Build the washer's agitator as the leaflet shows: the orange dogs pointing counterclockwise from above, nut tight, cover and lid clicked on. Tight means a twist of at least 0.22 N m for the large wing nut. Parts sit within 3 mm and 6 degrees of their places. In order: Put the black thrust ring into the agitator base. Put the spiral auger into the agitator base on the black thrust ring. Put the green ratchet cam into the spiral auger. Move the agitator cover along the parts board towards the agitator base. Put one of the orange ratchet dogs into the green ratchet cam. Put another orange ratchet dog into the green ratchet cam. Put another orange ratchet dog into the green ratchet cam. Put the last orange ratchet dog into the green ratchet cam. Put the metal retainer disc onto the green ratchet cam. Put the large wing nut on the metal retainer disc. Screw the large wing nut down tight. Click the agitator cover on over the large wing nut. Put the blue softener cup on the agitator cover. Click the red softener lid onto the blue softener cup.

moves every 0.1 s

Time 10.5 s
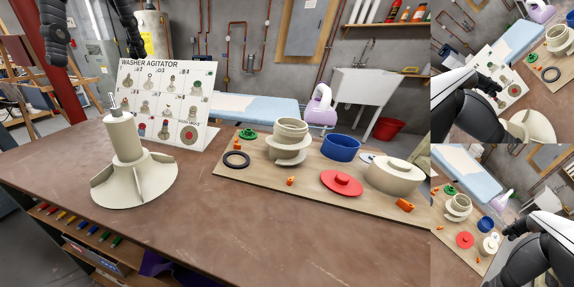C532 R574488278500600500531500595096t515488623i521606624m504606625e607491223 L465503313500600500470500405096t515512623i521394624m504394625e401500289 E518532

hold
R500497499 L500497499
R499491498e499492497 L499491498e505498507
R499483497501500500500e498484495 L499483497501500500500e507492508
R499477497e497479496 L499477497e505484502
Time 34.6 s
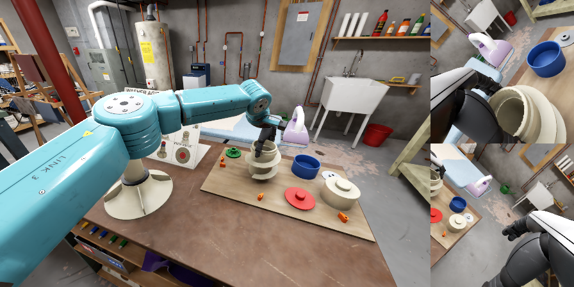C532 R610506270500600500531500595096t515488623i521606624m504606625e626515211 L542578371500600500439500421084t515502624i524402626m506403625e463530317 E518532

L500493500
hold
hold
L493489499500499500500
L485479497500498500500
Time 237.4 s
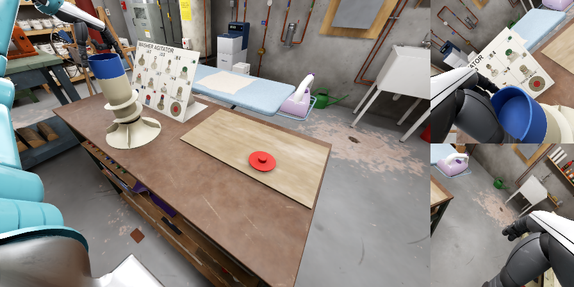C542 R616503242500600500554500584096t515488623i521606624m504606625e617512180 L413536390500600500445500416070t515511623i515396624m506456574e396531316 E533542

L500485500
L503478499t500491501i500510501
L508478496t500485501i500515501
L519485488500499501500t500485501i500515501
L535497478500498501500t500488500i500512500
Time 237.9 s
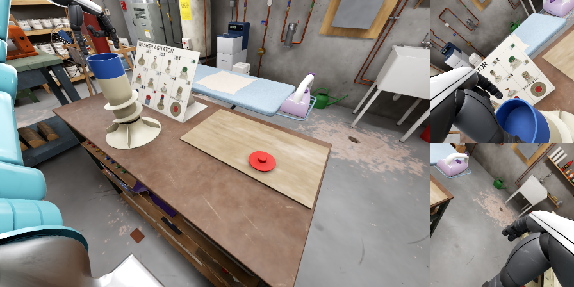C542 R616503242500600500554500584096t515488623i521606624m504606625e617512180 L415527389500600500446500416054t515501625i515408625m506456574e399527318 E533542

L547508470500498500500t500488500i500513500
L552512467500498499500t500487500i500511500
L554514466500498499500t500496500i500502500
L555515466499498499500t500492499i500506499m500500498
L555516468499498499500t500499500i500502500m501500500
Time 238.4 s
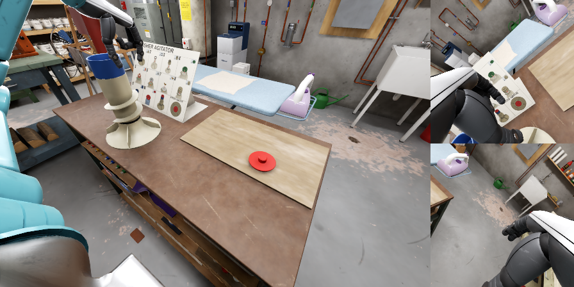C542 R616503242500600500554500584096t515488623i521606624m504606625e617512180 L444533371499600501450500414032t515486624i515421625m506456574e394533314 E533542

L555518470499498499500t500497500m500500501e505498504
L555520473499498499500t500498500i500503500m500500501e510495507
L556522475t501492499i501508499m500500498
L556525479499498499500t500499500i500499500m500500499
L556527481500498500500t500501500m500500501
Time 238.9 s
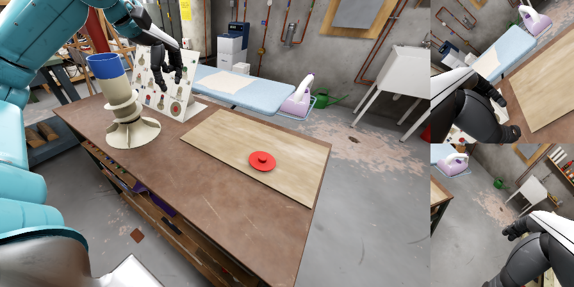C542 R616502242500600500554500584096t515488623i521606624m504606625e617511180 L473543357500600500453500412022t516479624i516429625m506456573e400531320 E533542

L555528483500498500500m500500501
L555530486500498499500m500500501e535494521
L555532489500498499500e540498521
L554533490500498499500e544501520
L554535492
